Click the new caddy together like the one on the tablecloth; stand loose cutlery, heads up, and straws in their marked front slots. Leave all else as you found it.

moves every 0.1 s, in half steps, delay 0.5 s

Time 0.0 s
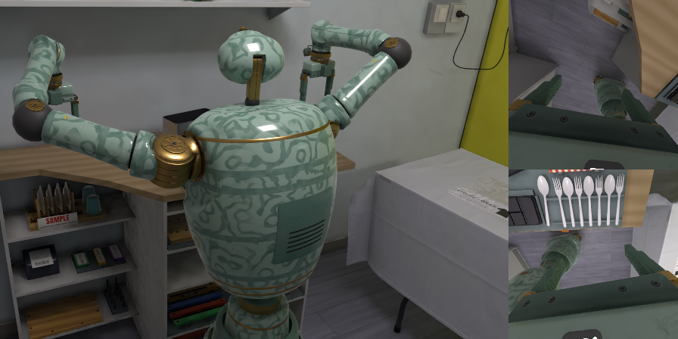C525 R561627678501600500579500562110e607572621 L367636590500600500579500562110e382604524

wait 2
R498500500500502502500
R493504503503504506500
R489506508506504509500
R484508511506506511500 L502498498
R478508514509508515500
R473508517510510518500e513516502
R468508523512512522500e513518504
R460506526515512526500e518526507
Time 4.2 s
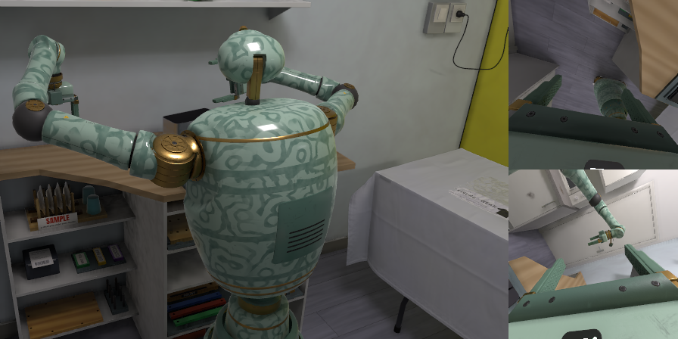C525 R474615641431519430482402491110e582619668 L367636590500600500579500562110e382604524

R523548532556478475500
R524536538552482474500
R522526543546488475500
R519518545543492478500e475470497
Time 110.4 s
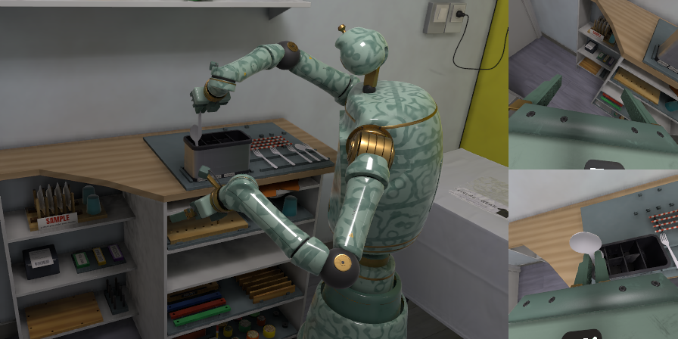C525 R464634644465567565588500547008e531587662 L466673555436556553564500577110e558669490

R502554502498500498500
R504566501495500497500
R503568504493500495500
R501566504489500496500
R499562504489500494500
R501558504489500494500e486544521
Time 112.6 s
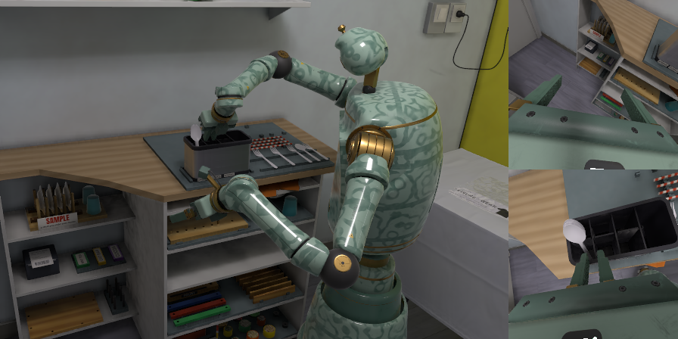C525 R477656643474583549588500547025e528597681 L466673555436556553564500577110e558669490

R597500549472502483500
R595502551472502483500
R588512556472500483500
R580522564472500483500
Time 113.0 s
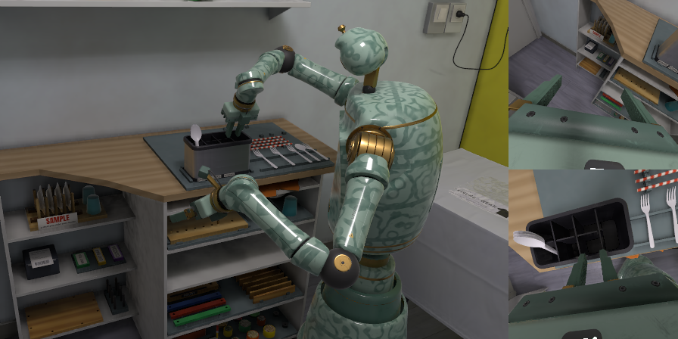C525 R497655653483594530588501548025e536600706 L466673555436556553564500577110e558669490

R571532570474500483500
R565538573475500485500
R563540571473500485500
R565538571473500485500
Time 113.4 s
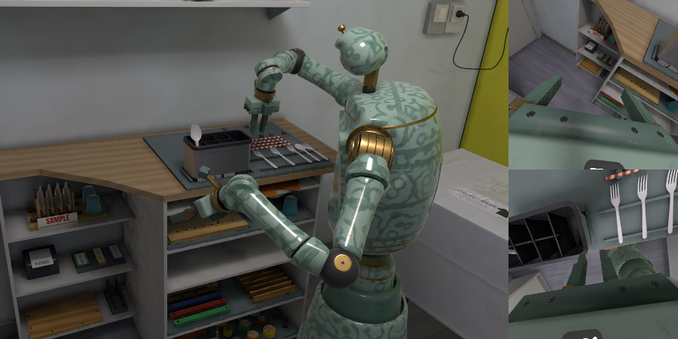C525 R515655662492599512588501547025e547606722 L466673555436556553564500577110e558669490

R566538569475500485500
R567540564475500485500
R571540562475500485500
R573540559475500485500
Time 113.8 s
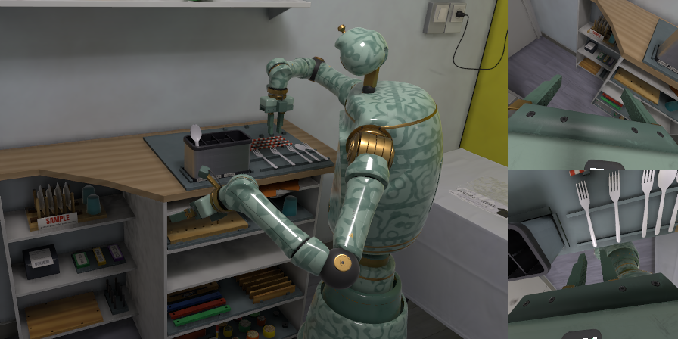C525 R533663679505599489588500547025e578618743 L466673555436556553564500577110e558669490

R571538553475500486500
R566534548477498486500
R552524535482498489500
R535516522489500494500
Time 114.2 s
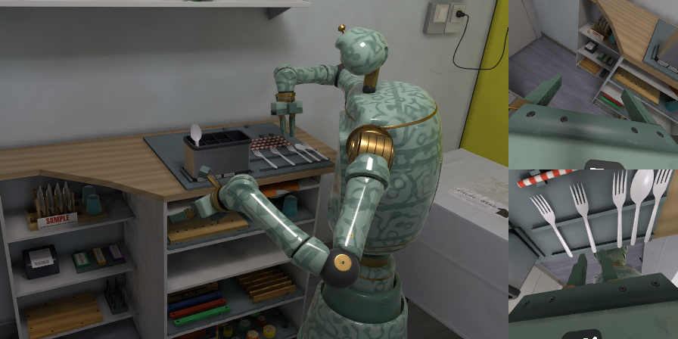C525 R545670692515595472588500547025e599622746 L466672555436556553564500577110e558669490

R516508511495500497500
hold
hold
hold
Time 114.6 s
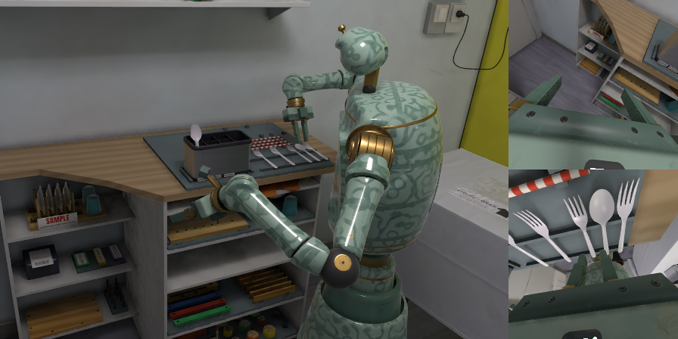C525 R562679705525584452588500547025e620622744 L466672555436556553564500577110e558669490

hold
R502510498500500498500
R503524495497500496500
R501532496
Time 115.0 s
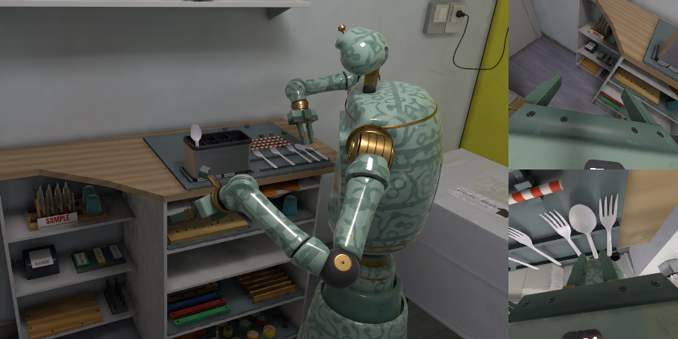C525 R565681707527582449588500547025e621622743 L466672555436556553564500577110e558669490

R502534498498502498500
R502530500
R502524500500500500500
R500512500
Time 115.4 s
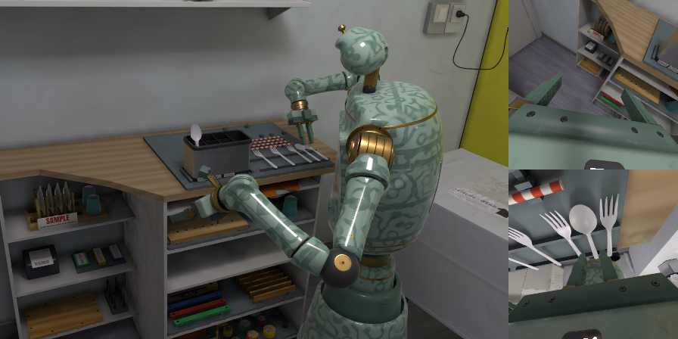C525 R565682707528581449588500547025e620622744 L466672555436556553564500577110e558669490

hold
hold
R502500500500500500475
hold
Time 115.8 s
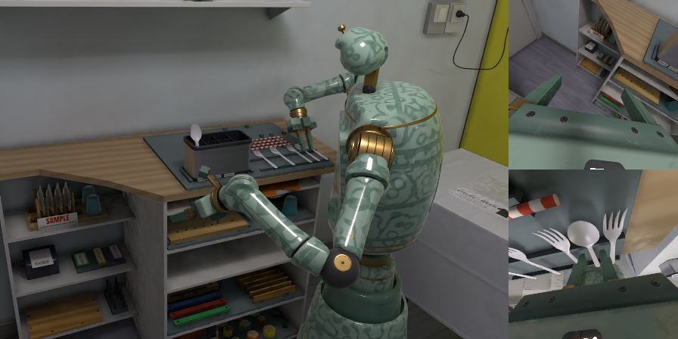C525 R566690707528580447589499546025e618623744 L466672555436556553564500577110e558669490

hold
hold
R500490500502500502500
R500474500509500504500
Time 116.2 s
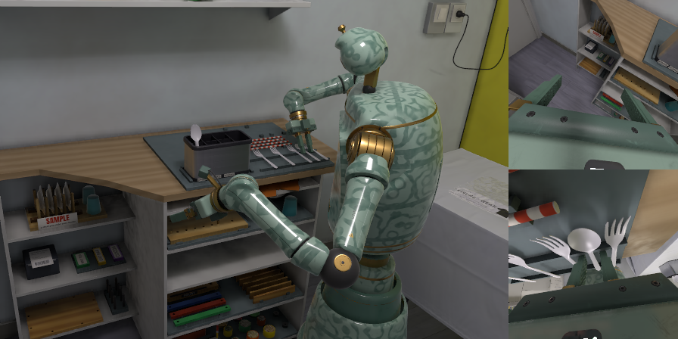C525 R566691707528580447588499547017e618623744 L466672555436556553564500577110e558669490

R493458497516500509500
R482448491518500511500
R462444483523500512500
R442442476525500514500
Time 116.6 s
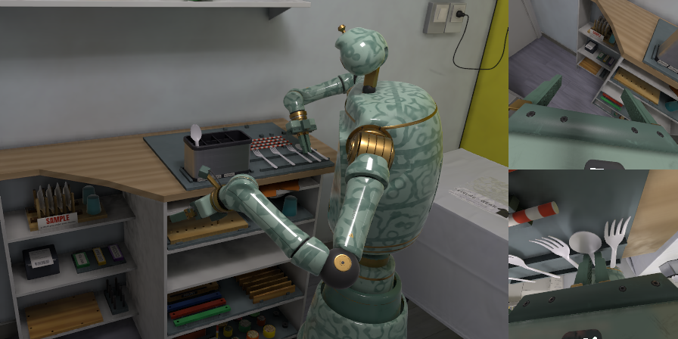C525 R566690707528581448588499547008e618622744 L466673555436556553564500577110e558669490

R429442469527500513500
R424440464529500515500
R425440461530500517500
R427440459528500517500e389482497
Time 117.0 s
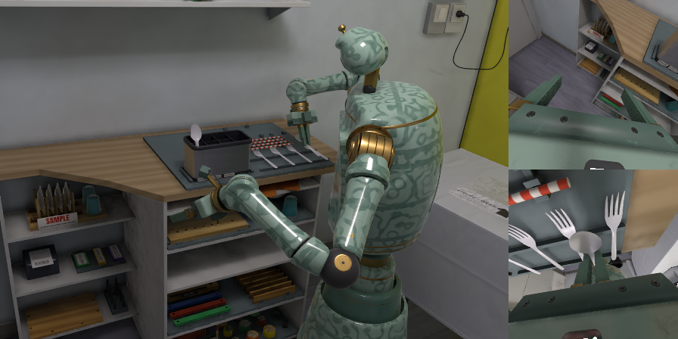C525 R561679705521589461589499547008e619621744 L466672555436556553564500577110e558669490

R429438457528500517500
R430436454530500517500
R434438452529500515500
R433438450530500517500
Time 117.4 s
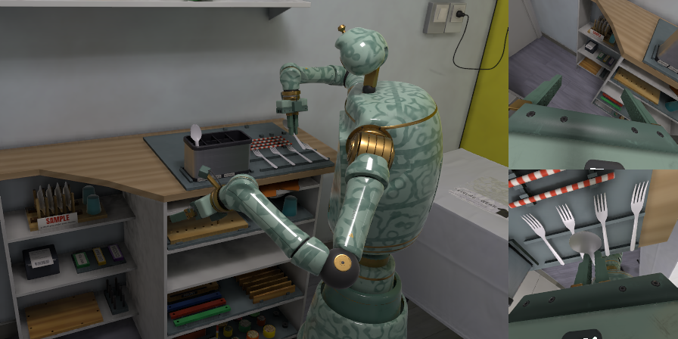C525 R545666697511598482589499547008e600622746 L466673555436556553564500577110e558669490

R435440447530500517500
R436440445530498517500
R432446444527498515500
R426456443527500515500
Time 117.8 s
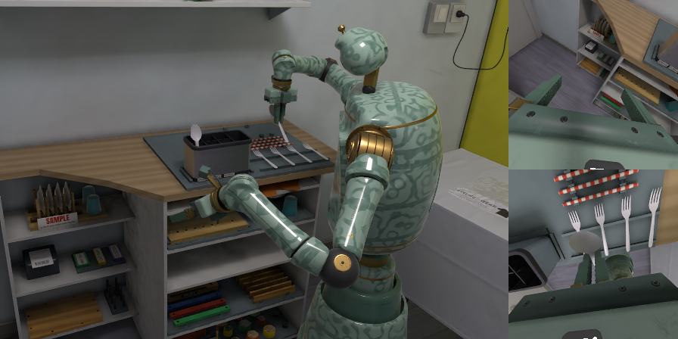C525 R529653687499600504589499546008e574613741 L466673555436556553564500577110e558669490

R418470445525500515500e441436407
R414484445523498516500
R412494446523498514500
R410496446523500514500e455470395
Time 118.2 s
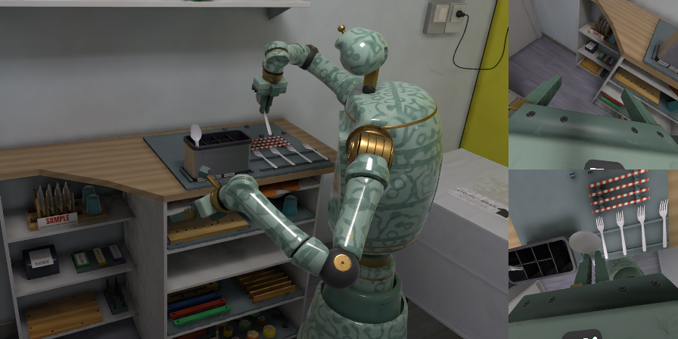C525 R514640675487596526588499547008e554598725 L466672555436556553564500577110e558669490

R410496446523500514500
R412494446523498514500
R414496447521498512500
R417496449521498512500
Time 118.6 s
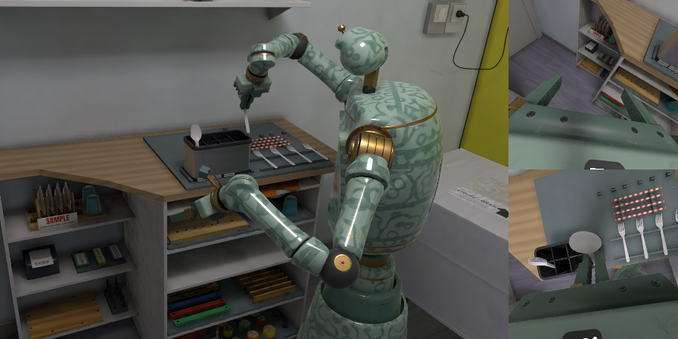C525 R496636663478587544589499546008e541587704 L466672555436556553564500577110e558669490

R431496458518498511500
R452498471512496508500e492510428
R473500485507498505500e498508460
R489500496
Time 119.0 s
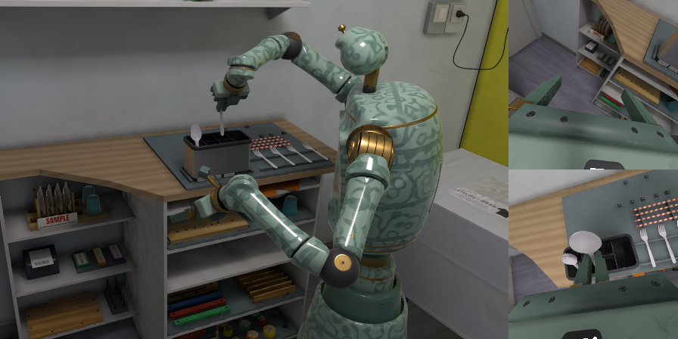C525 R476635651471576558589499546008e533584679 L466673555436556553564500577110e558669490

hold
hold
hold
hold
